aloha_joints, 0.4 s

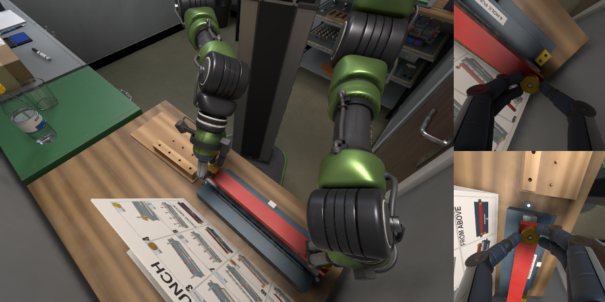R joints -32 0 99 -24 -69 -139, 471 -23 128, -3 1 -100, -99 11 3, 22, tips 0 -20 145, 12 18 147, -12 20 147. L joints -2 23 68 -37 -99 -80, 596 268 128, 0 -4 -100, -20 98 -4, 23, tips 0 23 145, 12 -18 146, -12 -16 146. Torso joints 812. Base. Camera 733 97 604, -55 -17 -82, -33 95 2
[-0.026, 0.410, 1.184, -0.649, -1.732, -1.401, 0.18, 0.000, 0.023, 0.145, 0.012, -0.018, 0.146, -0.012, -0.016, 0.146, -0.561, 0.006, 1.720, -0.423, -1.205, -2.420, 0.17, 0.000, -0.020, 0.145, 0.012, 0.018, 0.147, -0.012, 0.020, 0.147, 0.812, 0.000, 0.000, 0.000]

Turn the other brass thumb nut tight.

[0.009, 0.232, 1.443, -0.458, -1.181, -2.349, 0.04, 0.000, 0.013, 0.143, 0.012, -0.012, 0.145, -0.012, -0.010, 0.145, -0.619, 0.140, 1.559, -0.679, -1.708, -1.600, 0.05, 0.000, -0.012, 0.143, 0.012, 0.013, 0.146, -0.012, 0.014, 0.145, 0.812, 0.000, 0.000, 0.000]
